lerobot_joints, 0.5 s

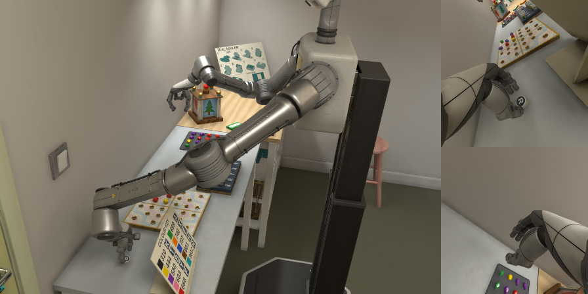R joints 24 37 -24 115 23 -86 40, 638 -279 252, 0 0 -100, 100 0 0, 39, tips 14 23 134, 25 78 135, 7 78 136, -11 44 71. L joints 47 50 -64 42 126 -64 -101, 618 456 37, 0 0 -100, -17 98 0, 39, tips 14 -23 134, 26 -78 135, 7 -79 135, -11 -44 71. Torso joints 876. Base. Camera 159 1407 990, 14 -87 -47, -98 -19 4
{"right_j1.pos": 24.2, "right_j2.pos": 36.9, "right_j3.pos": -23.8, "right_j4.pos": 114.6, "right_j5.pos": 23.3, "right_j6.pos": -86.3, "right_j7.pos": 39.7, "right_grip.pos": 38, "right_thumb_x.pos": 14.0, "right_thumb_y.pos": 22.9, "right_thumb_z.pos": 133.8, "right_index_x.pos": 25.3, "right_index_y.pos": 78.0, "right_index_z.pos": 135.4, "right_middle_x.pos": 7.1, "right_middle_y.pos": 78.5, "right_middle_z.pos": 135.6, "right_ring_x.pos": -10.8, "right_ring_y.pos": 43.5, "right_ring_z.pos": 70.9, "left_j1.pos": 46.6, "left_j2.pos": 49.9, "left_j3.pos": -64.0, "left_j4.pos": 42.4, "left_j5.pos": 125.8, "left_j6.pos": -64.1, "left_j7.pos": -100.6, "left_grip.pos": 38, "left_thumb_x.pos": 14.0, "left_thumb_y.pos": -22.7, "left_thumb_z.pos": 134.2, "left_index_x.pos": 25.5, "left_index_y.pos": -78.2, "left_index_z.pos": 135.0, "left_middle_x.pos": 6.6, "left_middle_y.pos": -78.6, "left_middle_z.pos": 135.3, "left_ring_x.pos": -10.7, "left_ring_y.pos": -43.6, "left_ring_z.pos": 71.0, "t1.pos": 876.4, "forward.pos": 0.0, "left.pos": 0.0, "turn_left.pos": 0.0}

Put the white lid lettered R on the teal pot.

{"right_j1.pos": 24.2, "right_j2.pos": 36.8, "right_j3.pos": -23.8, "right_j4.pos": 114.5, "right_j5.pos": 23.3, "right_j6.pos": -86.3, "right_j7.pos": 39.7, "right_grip.pos": 38, "right_thumb_x.pos": 13.7, "right_thumb_y.pos": 22.6, "right_thumb_z.pos": 133.9, "right_index_x.pos": 25.4, "right_index_y.pos": 78.0, "right_index_z.pos": 135.4, "right_middle_x.pos": 7.0, "right_middle_y.pos": 79.0, "right_middle_z.pos": 135.5, "right_ring_x.pos": -10.8, "right_ring_y.pos": 43.5, "right_ring_z.pos": 71.0, "left_j1.pos": 47.0, "left_j2.pos": 44.3, "left_j3.pos": -62.2, "left_j4.pos": 31.7, "left_j5.pos": 125.1, "left_j6.pos": -66.8, "left_j7.pos": -105.9, "left_grip.pos": 25, "left_thumb_x.pos": 15.4, "left_thumb_y.pos": -30.1, "left_thumb_z.pos": 134.2, "left_index_x.pos": 25.5, "left_index_y.pos": -72.2, "left_index_z.pos": 135.0, "left_middle_x.pos": 6.6, "left_middle_y.pos": -70.3, "left_middle_z.pos": 135.4, "left_ring_x.pos": -10.7, "left_ring_y.pos": -43.6, "left_ring_z.pos": 71.1, "t1.pos": 876.5, "forward.pos": 0.0, "left.pos": 0.0, "turn_left.pos": 0.0}
